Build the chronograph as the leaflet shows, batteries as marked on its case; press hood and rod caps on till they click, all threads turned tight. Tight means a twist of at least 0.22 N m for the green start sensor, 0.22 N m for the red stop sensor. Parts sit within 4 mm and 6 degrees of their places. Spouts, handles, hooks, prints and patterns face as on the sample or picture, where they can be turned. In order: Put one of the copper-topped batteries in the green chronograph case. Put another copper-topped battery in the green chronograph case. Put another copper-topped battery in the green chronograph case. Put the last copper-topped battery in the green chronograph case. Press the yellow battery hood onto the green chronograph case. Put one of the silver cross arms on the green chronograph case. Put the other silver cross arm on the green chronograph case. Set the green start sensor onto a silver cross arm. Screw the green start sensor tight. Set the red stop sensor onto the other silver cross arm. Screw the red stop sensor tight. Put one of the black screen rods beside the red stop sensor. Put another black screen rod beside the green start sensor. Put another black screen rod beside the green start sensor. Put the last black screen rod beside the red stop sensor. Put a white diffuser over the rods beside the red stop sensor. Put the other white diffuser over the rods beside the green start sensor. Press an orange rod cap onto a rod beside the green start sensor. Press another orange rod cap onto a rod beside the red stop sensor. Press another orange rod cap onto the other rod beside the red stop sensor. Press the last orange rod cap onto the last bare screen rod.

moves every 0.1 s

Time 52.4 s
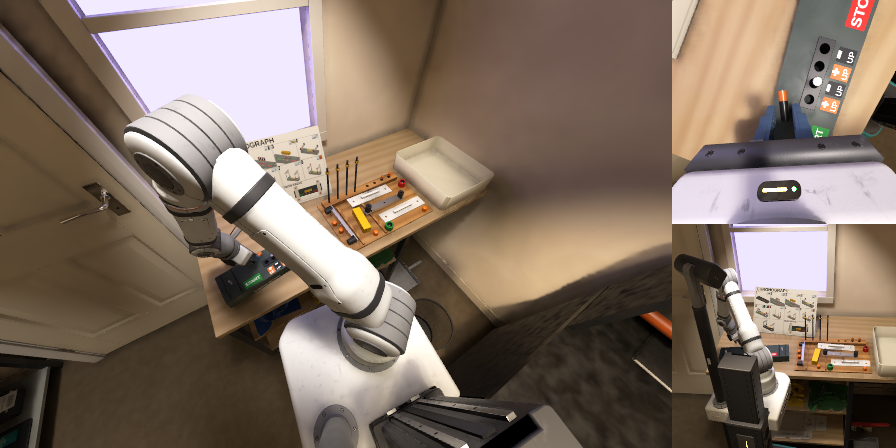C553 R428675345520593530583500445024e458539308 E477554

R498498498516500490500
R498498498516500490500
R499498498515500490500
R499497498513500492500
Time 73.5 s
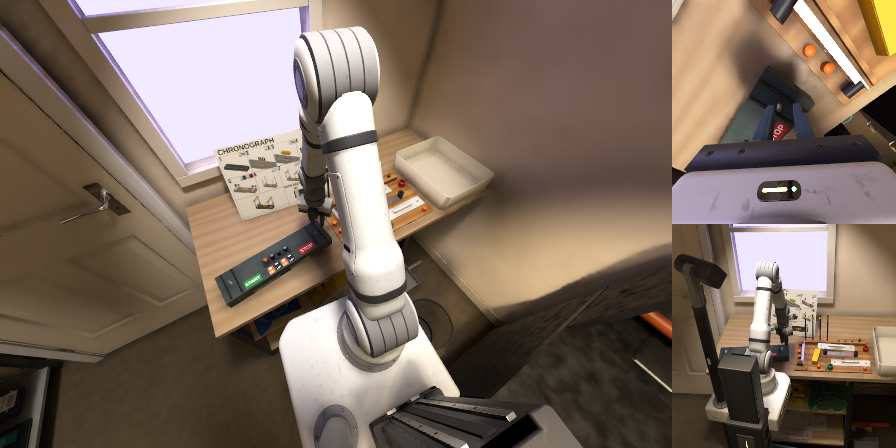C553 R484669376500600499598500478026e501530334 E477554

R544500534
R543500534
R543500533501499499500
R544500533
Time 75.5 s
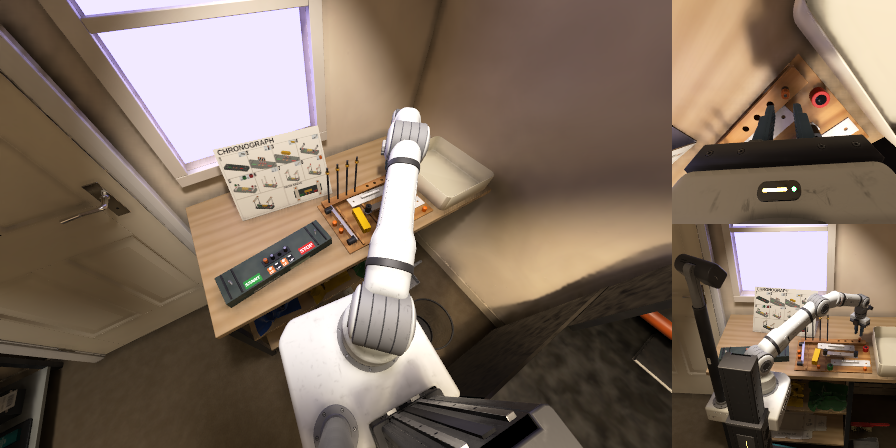C553 R565671455500600499598500481026e543582371 E477554

R503509506501500500500
R500507502
R500504500
hold
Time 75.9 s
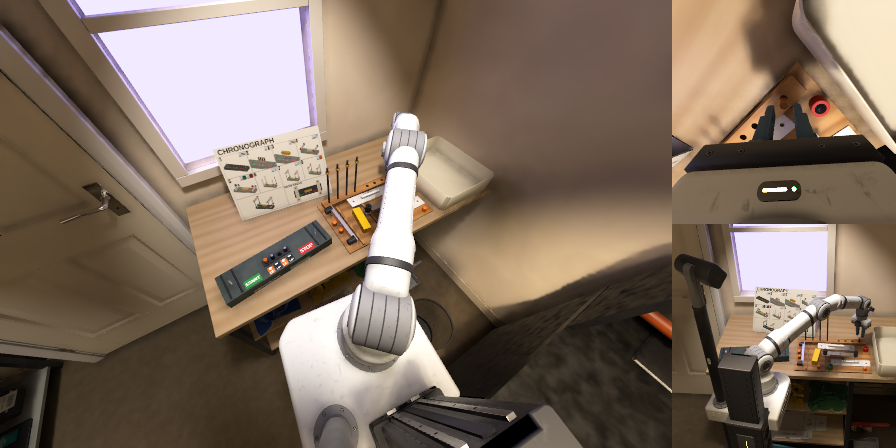C553 R566674458500600500598500481026e544586372 E477554

hold
hold
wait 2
R500505500
R500510501
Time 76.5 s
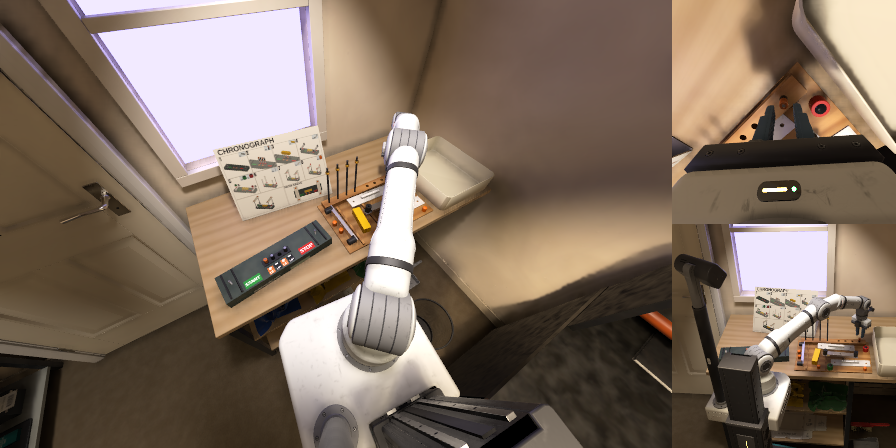C553 R566675458500600500598500481026e544586373 E477554

R500514501
R500515500
R500514499
R500510500
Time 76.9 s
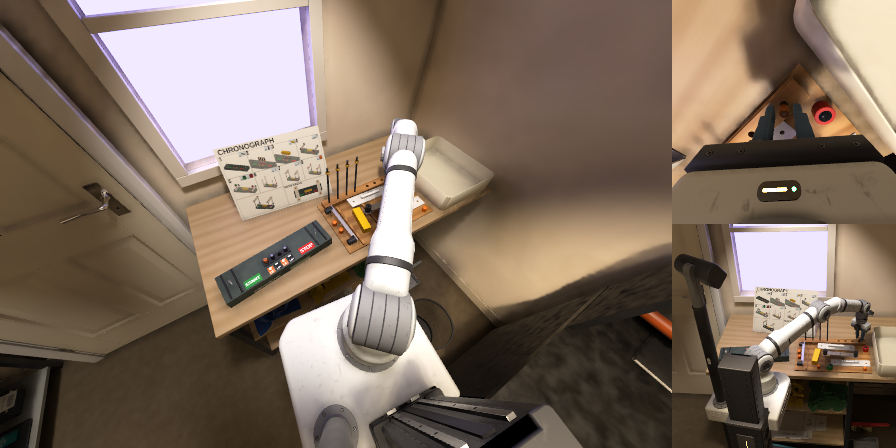C553 R566681458500600500598500481026e544590373 E477554

R500505500
hold
hold
R500500500500500500474
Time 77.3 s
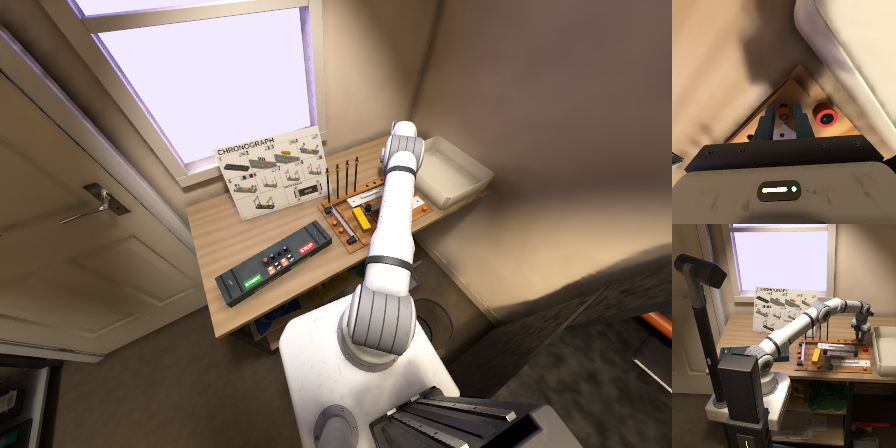C553 R566683458500600500598500481026e544591374 E477554

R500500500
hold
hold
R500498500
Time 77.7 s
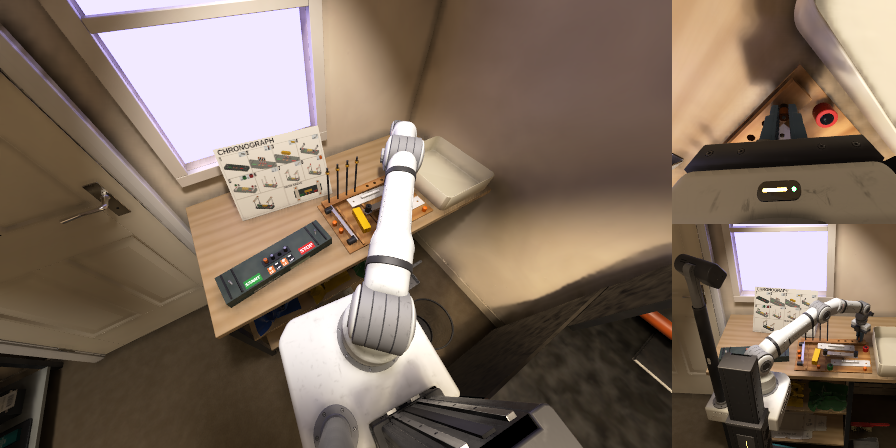C553 R566683458500600500598500481013e544591374 E477554

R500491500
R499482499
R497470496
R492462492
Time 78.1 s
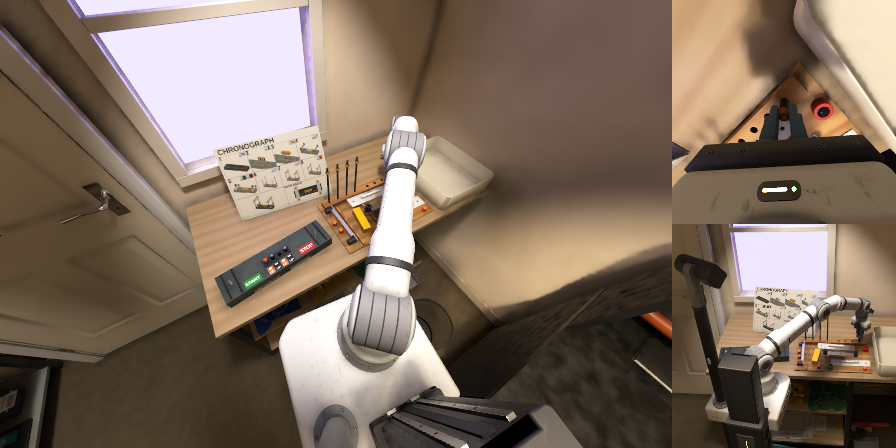C553 R566676457500600500598500481014e544585372 E477554

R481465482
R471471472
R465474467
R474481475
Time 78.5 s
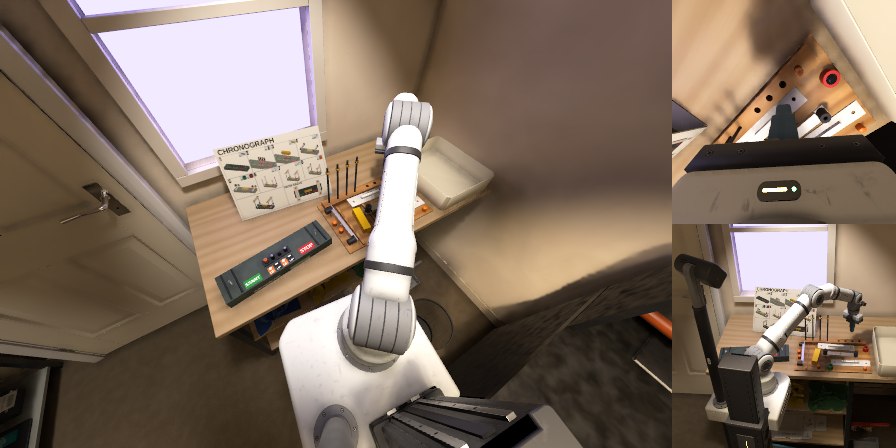C553 R554662447501600500598500481000e537563365 E477554

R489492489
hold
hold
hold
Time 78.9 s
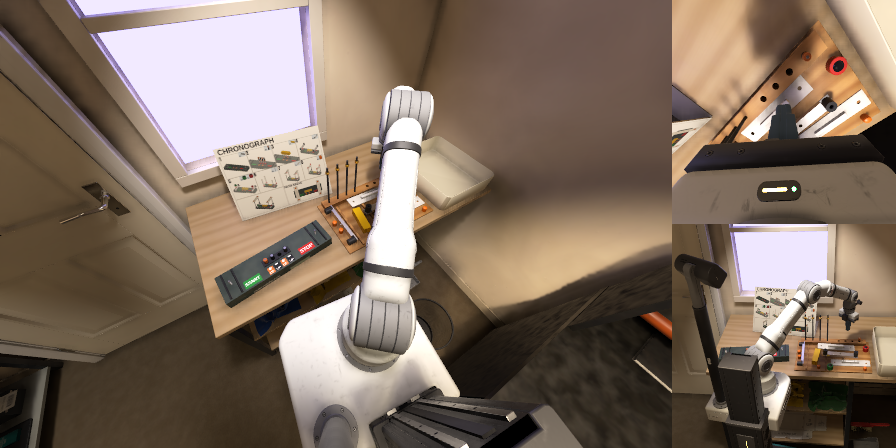C553 R552660444500600500598500481000e536560363 E477554

R505504504500500500526
R512510511
R521518519
R527523525
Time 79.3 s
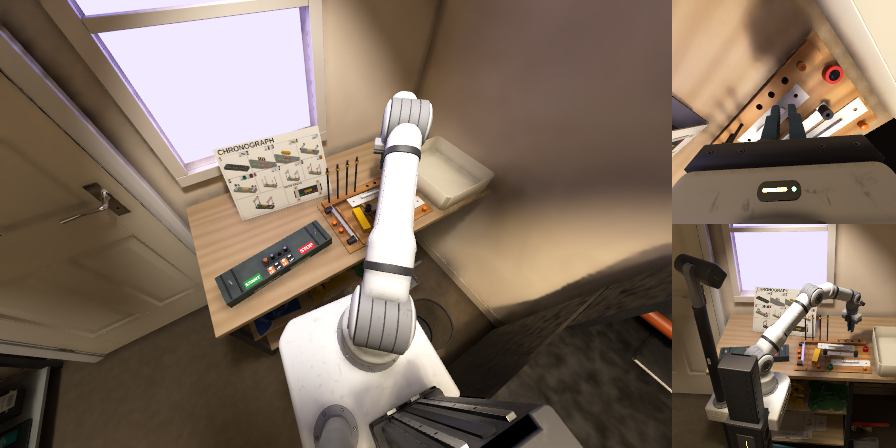C553 R556664449500600500598500481016e539567366 E477554

R526523524
R520518519500500500500
R513513511
R507510506500500500500
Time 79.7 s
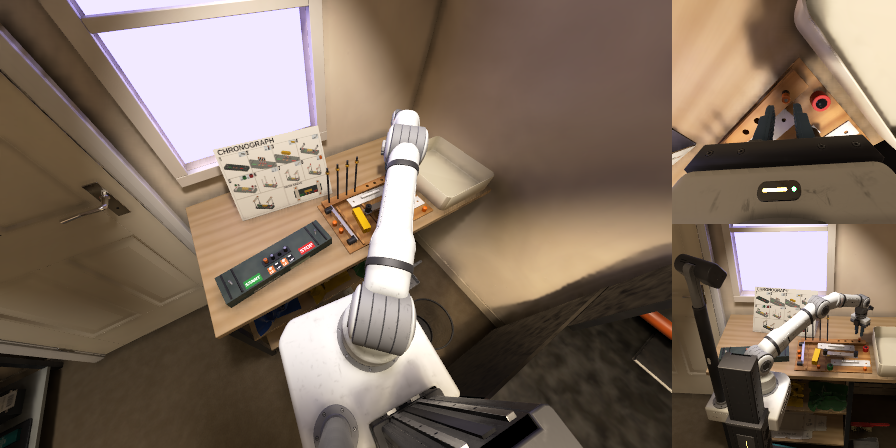C553 R565672457500600499598500481026e544584372 E477554

R502506503
R500504501
hold
hold
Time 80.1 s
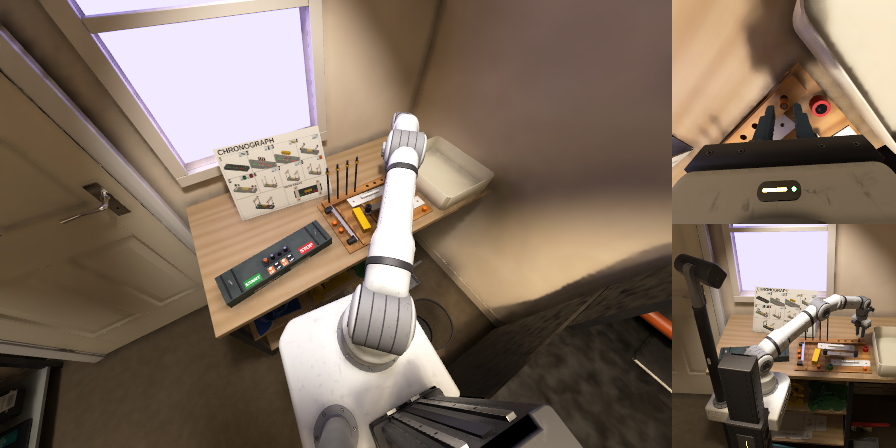C553 R566674458500600499598500481026e544587373 E477554

hold
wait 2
R500505499
R500510499
R500514500500499501500
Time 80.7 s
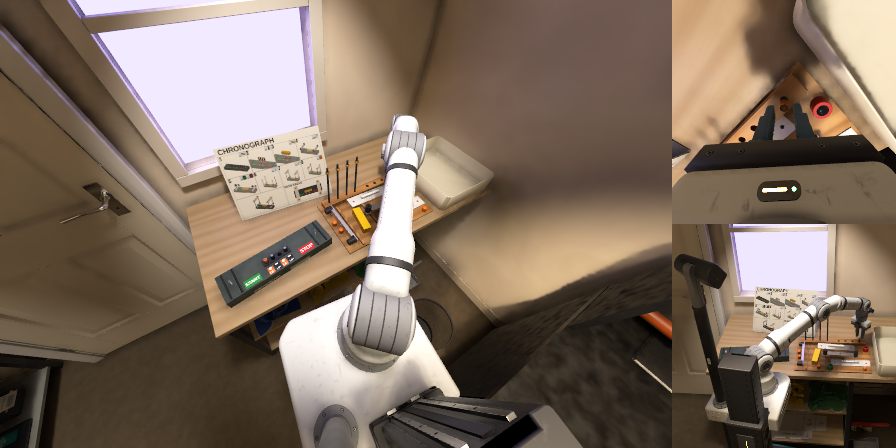C553 R566677457500600499598500481026e544588373 E477554

R500515501
R500514500
R500510500
R500505499
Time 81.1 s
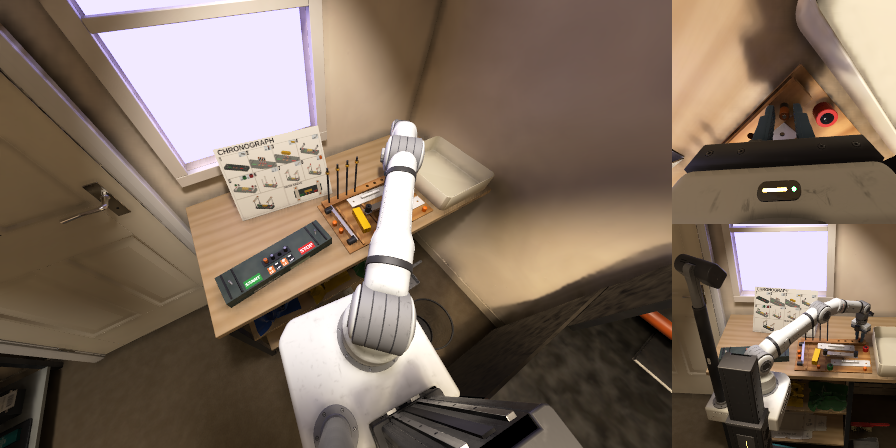C553 R566682458499600499598501482026e544591374 E477554

hold
hold
R500500500500500500474
hold
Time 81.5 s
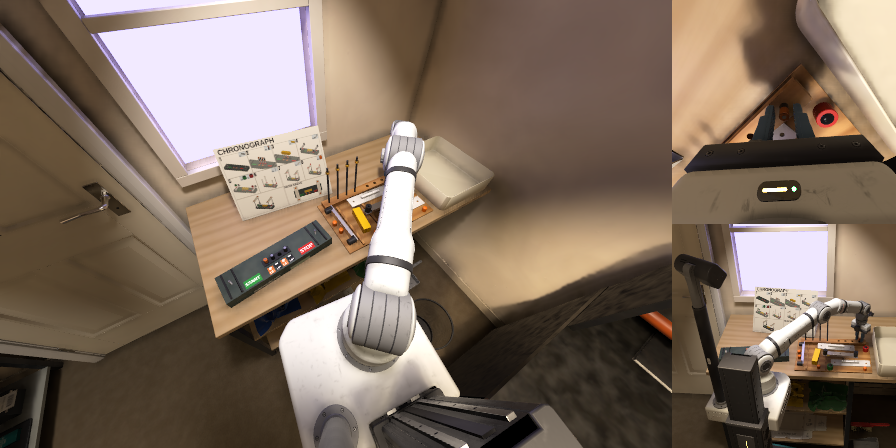C553 R566683458499600499598501482026e544592374 E477554

hold
hold
hold
hold
R500498500
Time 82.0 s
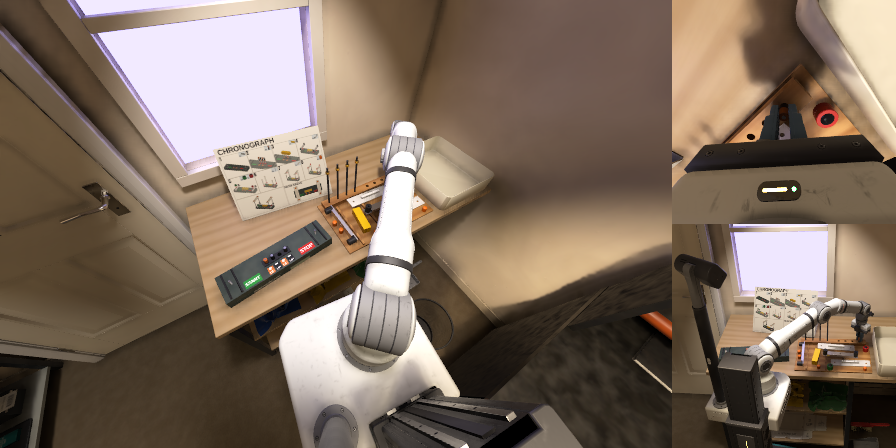C553 R566683458499600499598500482013e544592374 E477554

R500491500
R500482499
R497470496
R492463492
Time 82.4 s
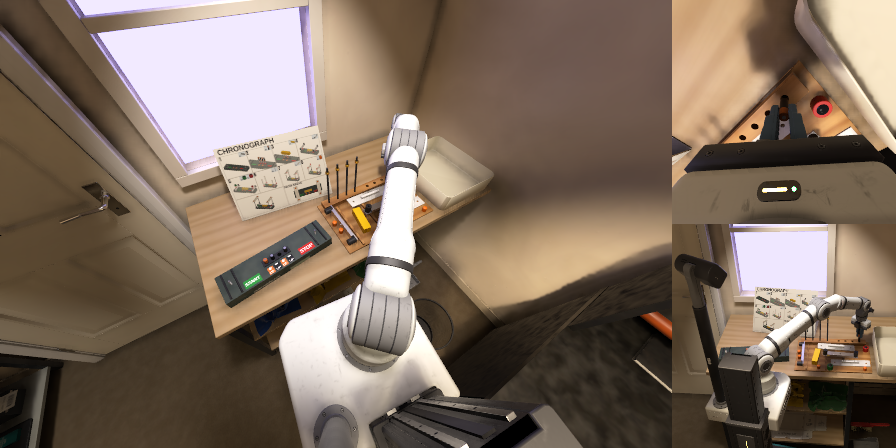C553 R565674456499600499598501482013e544586372 E477554

R480464482
R471470473500501500500
R466473467
R464474465
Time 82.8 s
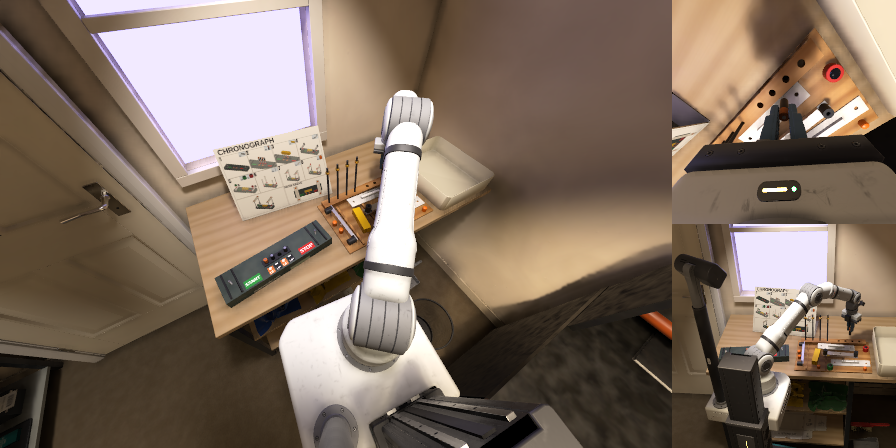C553 R552661445500600500598500481013e538564365 E477554

R463475465
R463477465
R462482464499501500500
R461488463
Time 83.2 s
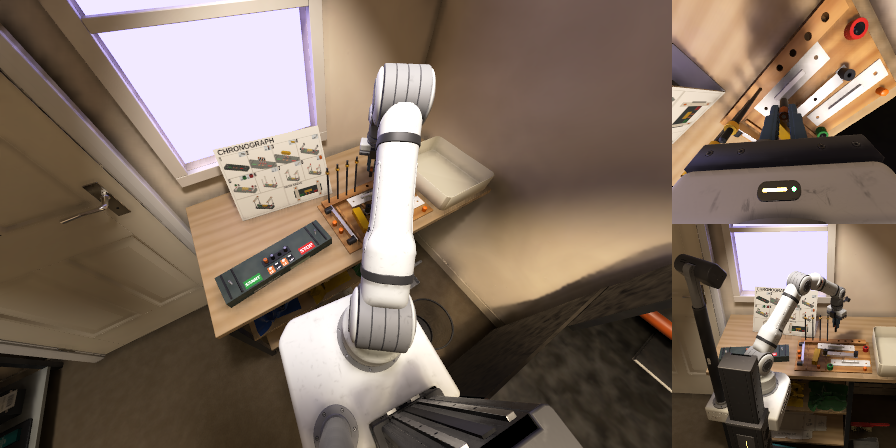C553 R536652430500600500598500480013e529545353 E477554

R460495463
R460500462
R460503462500501500500
R460505462
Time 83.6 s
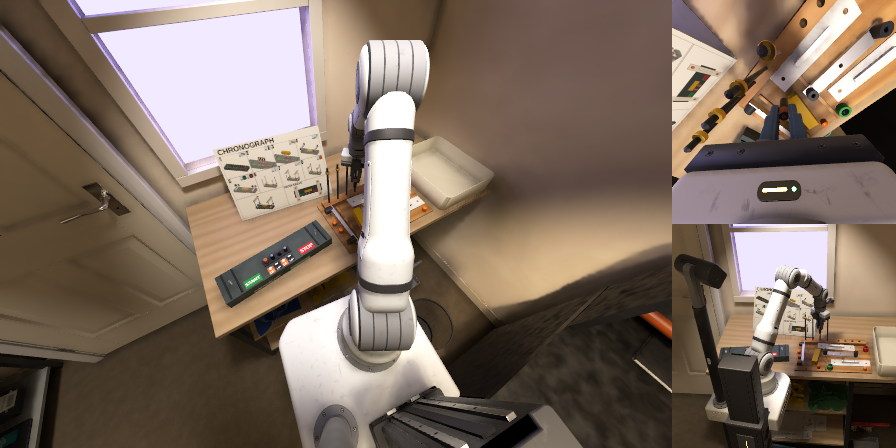C553 R521652416500600500598500480013e520535343 E477554

R460505462
R460505462
R460505462
R460506462
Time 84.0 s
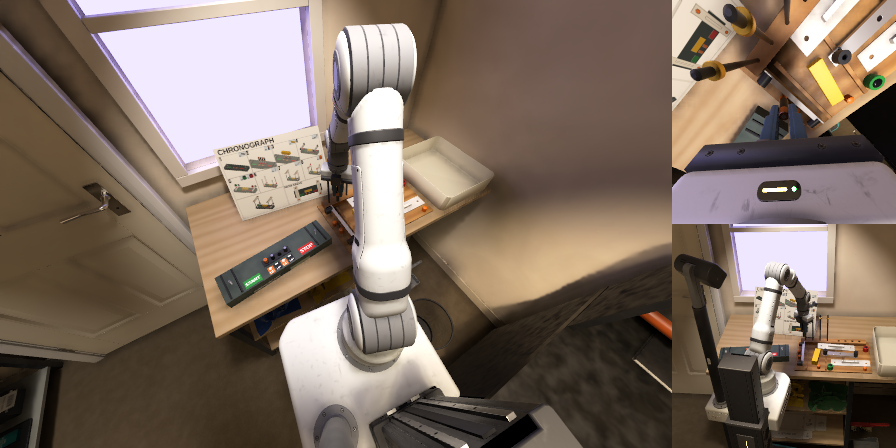C553 R501655397500600500598500479013e512529335 E477554

R460506463500501501500
R460505462
R460505462
R460505462499501500500
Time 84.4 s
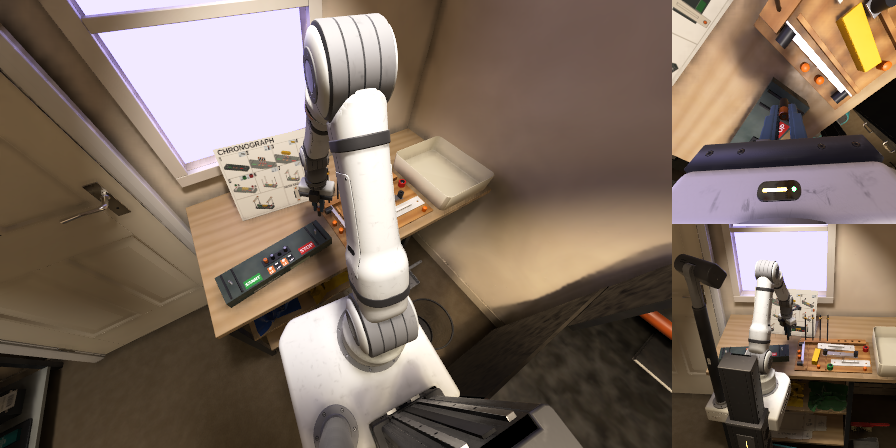C553 R485657383500600500598500478013e504526328 E477554

R460505462
R460506462
R460506462
R460505462
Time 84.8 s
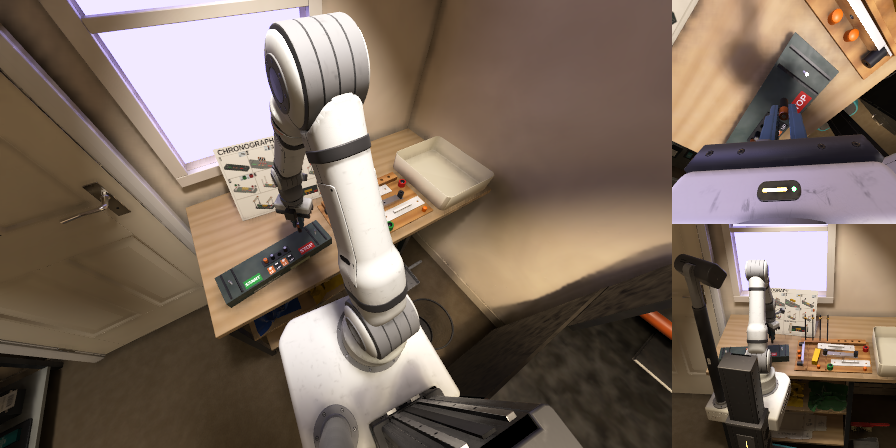C553 R466660365500600500597500478013e495525321 E477554

R461505463
R463506465500501501500
R469509472
R478512480
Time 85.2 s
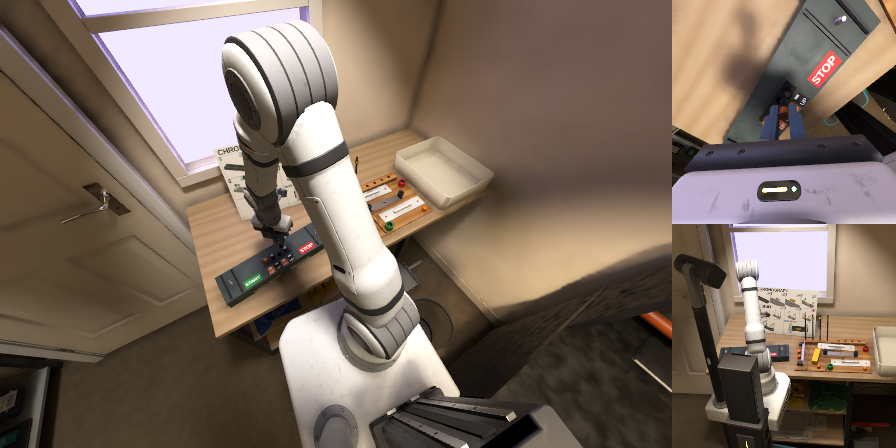C553 R452663353500600500597500477013e486525316 E477554

R489512490
R496511497
R499507500
R500504500
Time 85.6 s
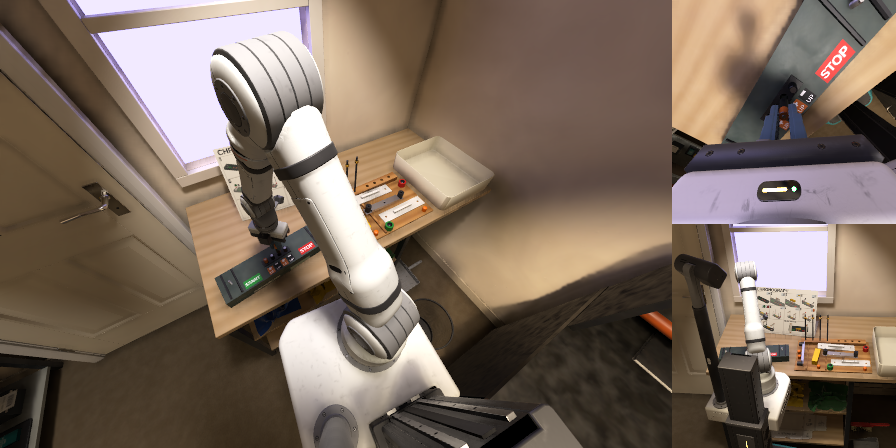C553 R449667350499600500597500477013e481528317 E477554

hold
hold
R500500500
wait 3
R500503500
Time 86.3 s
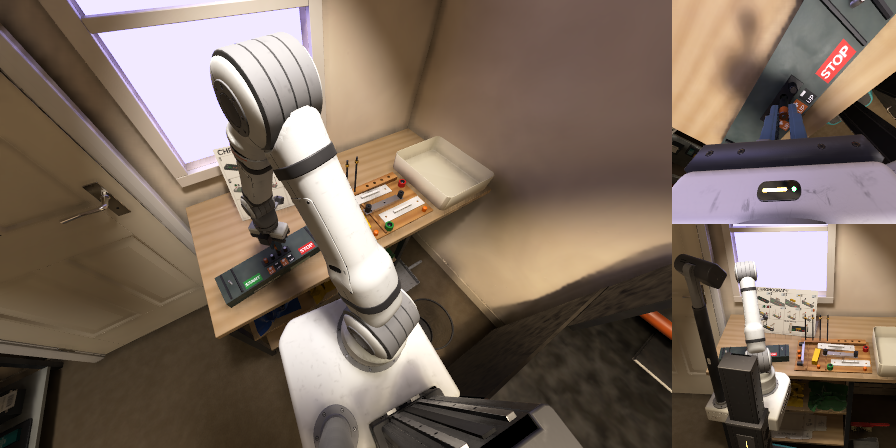C553 R449668350499600500597501477013e481528317 E477554

R500507501
R500510501499500500500
R500510500
R500509500
